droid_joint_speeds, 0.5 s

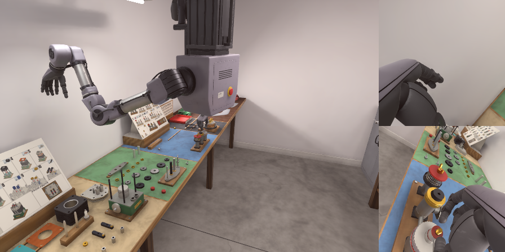R joints 21 44 50 76 -95 -112, 383 -554 932, 0 1 -100, 10 99 1, 12, tips 15 28 108, 23 65 110, 5 43 74, -11 40 66, -27 37 59. L joints 56 27 95 28 -114 3, 593 425 1370, 0 0 -100, -100 0 0, 96, tips 15 12 123, 26 -105 124, 5 -106 125, -16 -106 122, -40 -102 103. Torso joints 789. Base. Camera -585 944 1618, 56 -75 -35, -80 -60 0

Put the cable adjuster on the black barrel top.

[-0.38, 0.09, 0.69, 0.29, 0.33, 0.39, 0.85, 0.000, -0.004, 0.000, 0.001, 0.004, 0.000, 0.000, 0.000, 0.000, 0.000, 0.000, 0.000, 0.000, 0.000, 0.000, 0.00, 0.00, 0.00, 0.00, 0.00, 0.00, 0.00, 0.000, 0.000, 0.000, 0.000, 0.000, 0.000, 0.000, 0.000, 0.000, 0.000, 0.000, 0.000, 0.000, 0.000, 0.000, 0.000, 0.000, 0.000, 0.000]
